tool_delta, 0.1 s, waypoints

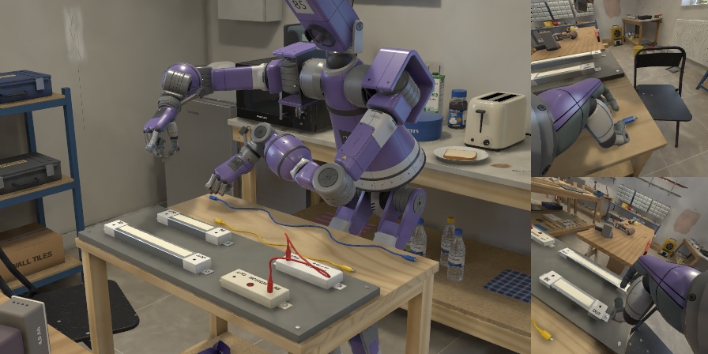R -272 503 1740, 13 97 -21, -57 -10 -82, 12, tips 17 28 106, 17 66 108, 7 43 74, -10 40 66. L -152 662 1913, -34 89 32, 68 0 74, 13, tips 17 -27 106, 18 -66 108, 6 -44 74, -10 -41 66. Base. Camera 689, 0 31 95, 100 1 0

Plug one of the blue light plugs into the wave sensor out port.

R500500500500500500501t500500500i500500500m500500500r500500500 L499499528500500500501t500501501i499500500m500500500r500500500 B500500500
